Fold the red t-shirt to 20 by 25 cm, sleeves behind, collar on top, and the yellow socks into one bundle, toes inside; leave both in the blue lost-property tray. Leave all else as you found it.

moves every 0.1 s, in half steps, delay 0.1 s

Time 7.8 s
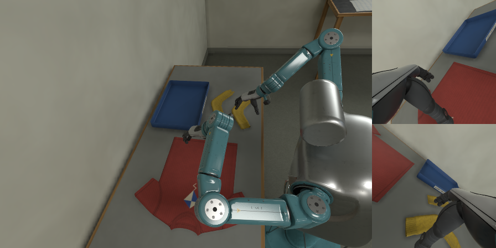C546 R561704466500600500413500550096t515488623i521606624m504606625e644624478 L494680394500600500586500449096t515512623i521394624m504394625e501656314

hold
B500500505
B500500519
B500500537
B500500551
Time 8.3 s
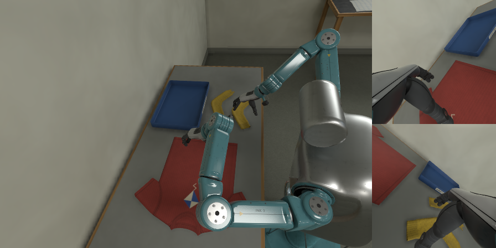C546 R554704462500600500411500545096t515488623i521606624m504606625e636624478 L492680386500600500589500455096t515512623i521394624m504394625e504656306

B500500559
B500500560
B500500555
B500500544
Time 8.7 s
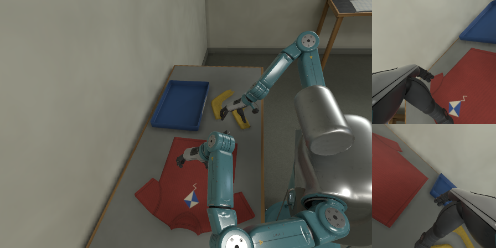C546 R536704446500600501404500528096t515488623i521606624m504606625e614624477 L489680361500600500596500471096t515512623i521394624m504394625e514656284

B500500528
B500500511
hold
hold
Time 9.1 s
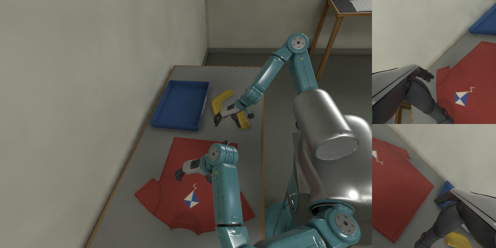C546 R531704441500600500403500523096t515488623i521606624m504606625e607624476 L488680354500600500597500476096t515512623i521394624m504394625e518656278

hold
hold
hold
R499498504500502500500
R501496513501504503500
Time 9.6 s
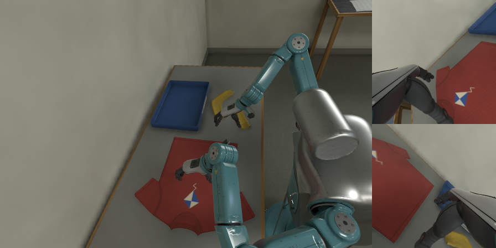C546 R531704442500600500403500524096t515488623i521606624m504606625e608624476 L488680354500600500597500476096t515512623i521394624m504394625e518656278

R503492524501508503500
R506490538499512504500
R508488549498516506500
R510488556500518507500
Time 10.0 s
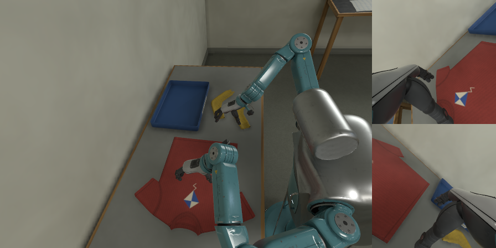C546 R532702449497600500405497532096t515488623i521606624m504606625e614627479 L488680354500600500597500476096t515512623i521394624m504394625e518656278

R514488561498522506500
R519492561495524507500
R522498561493524507500
R524504557493522507500
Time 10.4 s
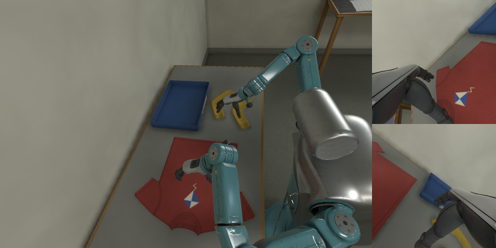C546 R536700462491600497412494547096t515488623i521606624m504606625e625635484 L488680354500600500597500476096t515512623i521394624m504394625e518656278

R522510549491520506500e546560522
R518518537488518504500e534576525
R512528525486514503500e524584526
R505534511486510500500e512584525
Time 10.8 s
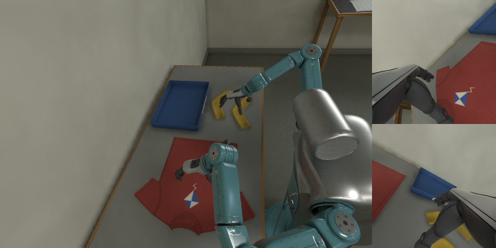C546 R540704470487599490419495558096t515488623i521606624m504606625e634650489 L488680354500600500597500476096t515512623i521394624m504394625e518656278

R497534493486504500500e497588522
R489536478487500498500e481586521
R482534463489494498500e462582517
R475530451492488497500e449576514
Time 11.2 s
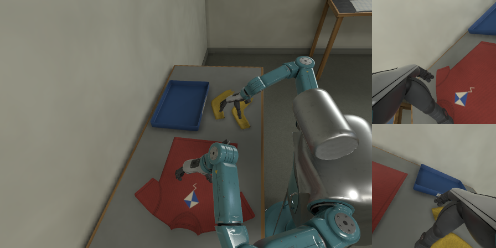C546 R538711466487597480419502559096t515488623i521606624m504606625e630668493 L488680354500600500597500476096t515512623i521394624m504394625e518656278

R469524443495484497500e438564509
R467516439499482494500e426548505
R469510435503480495500e422534500
R471506436508478496500e425522497
